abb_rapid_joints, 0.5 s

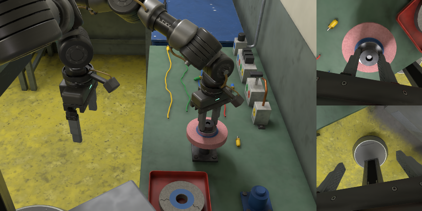R joints 121 10 -106 127 -63 18 -153, 380 -71 253, 0 0 -100, 0 -100 0, 110. L joints 97 -8 -140 38 -59 43 -84, 684 118 128, 0 0 -100, -76 -65 0, 37. Torso joints 802. Camera 657 -711 842, -12 77 -62, 99 16 1
T_ROB_R: MoveAbsJ [121.4,9.7,-106.5,127.0,-62.7,18.3,-152.7], vmax, fine, tool0;
T_ROB_R: g_MoveTo 110.0;
T_ROB_L: MoveAbsJ [97.2,-7.5,-139.8,38.4,-59.0,42.8,-84.5], vmax, fine, tool0;
T_ROB_L: g_MoveTo 36.9;
Set_torso [801.7];

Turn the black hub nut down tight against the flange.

T_ROB_R: MoveAbsJ [121.4,9.7,-106.5,127.1,-62.7,18.3,-152.6], vmax, fine, tool0;
T_ROB_L: MoveAbsJ [97.3,-7.4,-139.8,38.9,-58.7,42.6,-85.1], vmax, fine, tool0;
T_ROB_L: g_MoveTo 64.9;
